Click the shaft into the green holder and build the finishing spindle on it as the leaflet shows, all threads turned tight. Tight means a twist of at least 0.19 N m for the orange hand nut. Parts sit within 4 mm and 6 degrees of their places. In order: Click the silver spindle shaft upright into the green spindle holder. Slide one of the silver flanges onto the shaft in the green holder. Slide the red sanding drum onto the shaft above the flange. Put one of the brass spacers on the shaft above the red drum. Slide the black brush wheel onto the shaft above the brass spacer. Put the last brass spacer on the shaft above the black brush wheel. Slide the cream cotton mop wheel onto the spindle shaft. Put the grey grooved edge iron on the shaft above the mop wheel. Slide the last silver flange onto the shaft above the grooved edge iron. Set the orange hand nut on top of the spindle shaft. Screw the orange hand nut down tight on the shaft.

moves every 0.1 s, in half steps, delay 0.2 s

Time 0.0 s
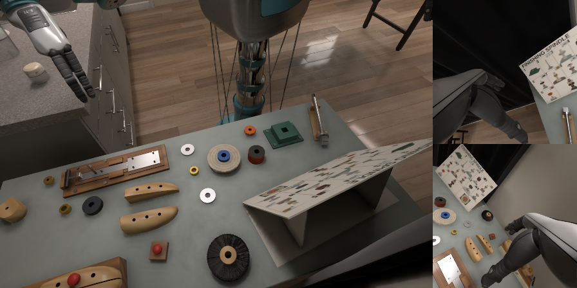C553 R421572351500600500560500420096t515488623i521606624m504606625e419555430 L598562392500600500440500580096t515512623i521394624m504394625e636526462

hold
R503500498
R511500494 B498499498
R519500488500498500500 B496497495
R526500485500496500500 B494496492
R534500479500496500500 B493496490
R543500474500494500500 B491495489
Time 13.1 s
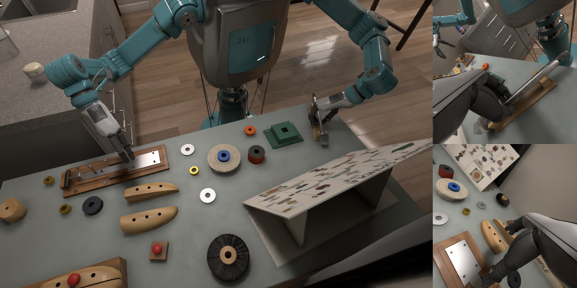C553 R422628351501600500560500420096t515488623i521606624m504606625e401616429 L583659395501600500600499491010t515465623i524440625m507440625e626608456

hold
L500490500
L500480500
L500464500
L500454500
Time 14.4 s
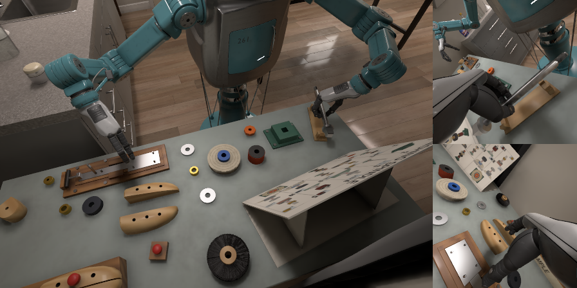C553 R422628351500600500560500420096t515488623i521606624m504606625e401616429 L583649395501600500600499491010t515465623i523440625m506440625e627605456

L491486495512484516500
L488482494516480521500
L487482493518478524500
L490482493518476524500e500504500
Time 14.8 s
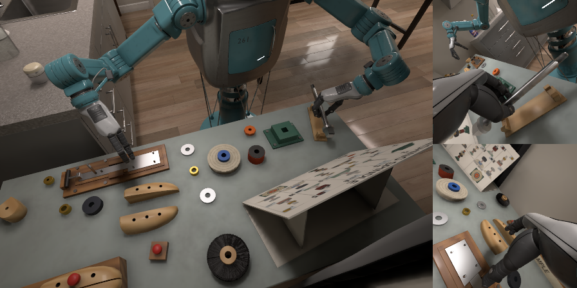C553 R422628351500600500560500420096t515488623i521606624m504606625e401616429 L581648394492599506600508500010t515465623i523440625m506440625e626605456

L490482493518476524500
L490480493517476522500
L488482494517478522500
L488482494518476524500
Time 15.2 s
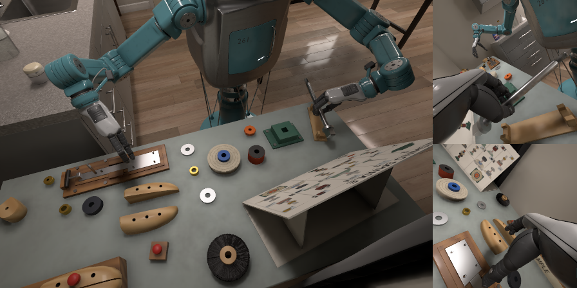C553 R422628351501600500560500420096t515488623i521606624m504606625e401617429 L578644393473595516595524519010t515466623i523440625m506440625e626607455

L488482494518476524500
L489482496517476522500
L488484494517478522500
L486484495518478524500m500507497
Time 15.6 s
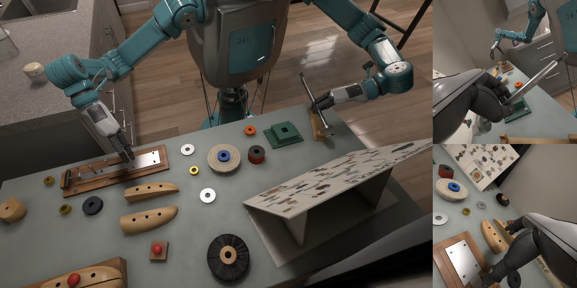C553 R422628351501600500560500420096t515488623i521606624m504606625e401616429 L575640392454586522585536539010t515466623i523440625m506441625e626610457

L486484495518476524500
L489484496518476524500
L489484496518476524500
L486484495518476524500e508514524
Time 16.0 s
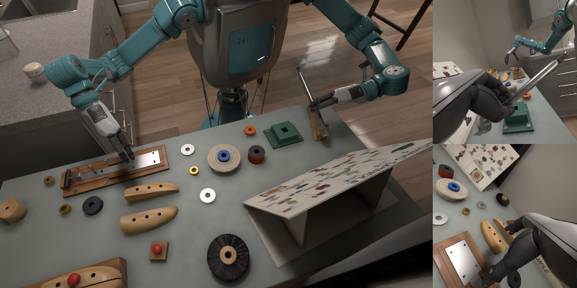C553 R422628351501600500560500420096t515488623i521606624m504606625e401616429 L571637391436573523570542558010t515466623i523440625m506440625e626614461

L485486497517478522500
L486488498517478522500
L486490498518476524500
L485490497518476524500
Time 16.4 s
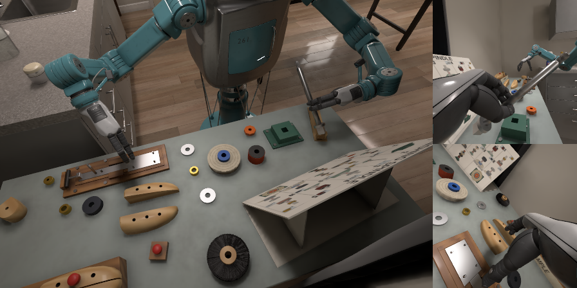C553 R422628351501600500560500420096t515488623i521606624m504606625e401616429 L568633390421558520551544574010t514466623i523441625m506440625e627618466

L484492495517476522500
L482494496517476522500
L480496497518476524500
L480496497518478524500
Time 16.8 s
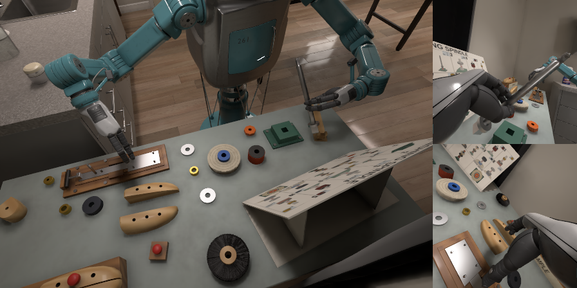C553 R422628351501600500560500420096t515488623i521606624m504606625e401616429 L564631388410542512530540587010t514466623i523441625m506440625e628623472

L480496497518478524500
L480498497517476522500
L478500497517476522500
L478502497518476524500
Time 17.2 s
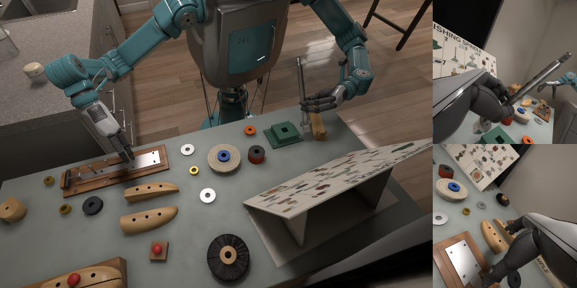C553 R422628351501600500560500420096t515488623i521606624m504606625e401616429 L560630387403525500508531595010t514466623i523441625m506440625e627627478

L476502498518476524500
L476502498517478522500
L476500498517478522500
L475500497517478522500
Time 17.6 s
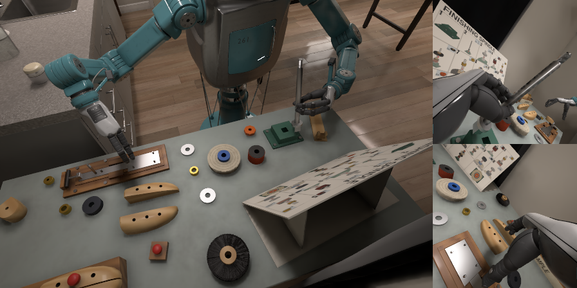C553 R422628351501600500560500420096t515488623i521606624m504606625e401616429 L555630386402509485487517598010t514466623i523441625m506440625e625632483

L480500497513482517500
L486500498510488513500
L493500500505492506500
hold
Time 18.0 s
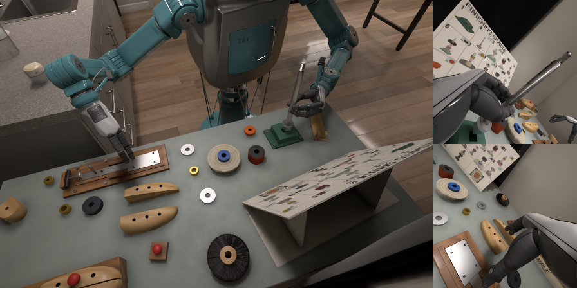C553 R422628351501600500560500420096t515488623i521606624m504606625e401616429 L550630385404497471471504596010t514466623i523441625m506440625e623634485

L500498500500500500500
Lt504486496i499507498
hold
L500500500503502498500
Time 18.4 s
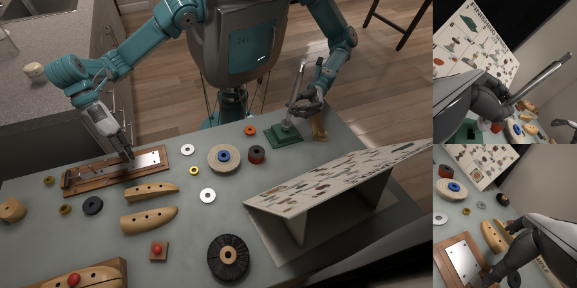C553 R422628351500600500560500420096t515488623i521606624m504606625e401616429 L550630385405496469469502595010t514466623i523441625m506440625e623634485

L499504498508504497500
L500506497509504498500
L500508497509504498500
L500508500
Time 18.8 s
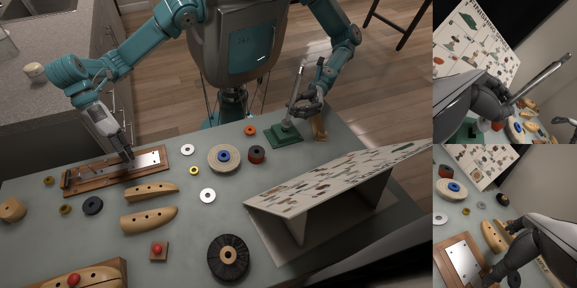C553 R422628351500600500560500420096t515488623i521606624m504606625e401616429 L550631384404498471471499596010t514466623i523441625m506440625e625632483

L500508500
L500510500500500497500
L500510500
L501510502500500500500
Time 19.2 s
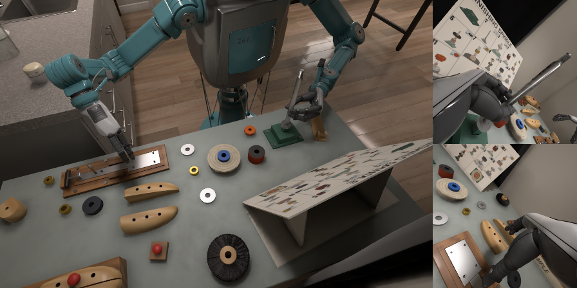C553 R422628351500600500560500420096t515488623i521606624m504606625e401616429 L550633384404500472472496596010t514466623i523441625m506440625e626630482

L500510500
L500510500
L500508500
L498508501
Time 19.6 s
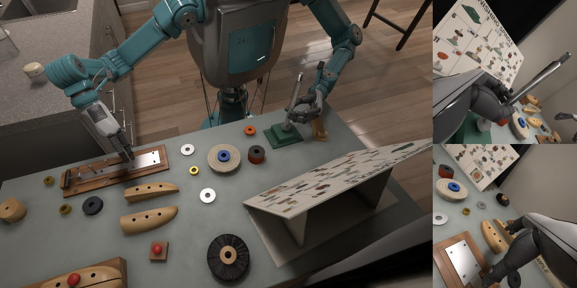C553 R422628351501600500560500420096t515488623i521606624m504606625e401616429 L550636384404500472472496596010t514466623i523441625m506440625e625631483

L498510501
L500510500
L500510500
L500510500
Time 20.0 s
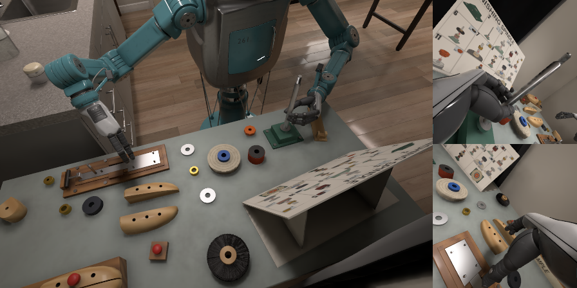C553 R422628351501600500560500420096t515488623i521606624m504606625e401616429 L550638384404500472472496596010t514466623i523441625m506440625e623633484

L500510500
hold
L500498500
hold
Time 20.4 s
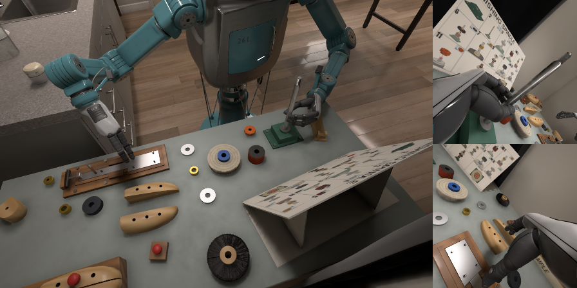C553 R422628351501600500560500420096t515488623i521606624m504606625e401616429 L550639384404500472472496596010t516466624i523441625m506440625e622635484

hold
hold
hold
hold
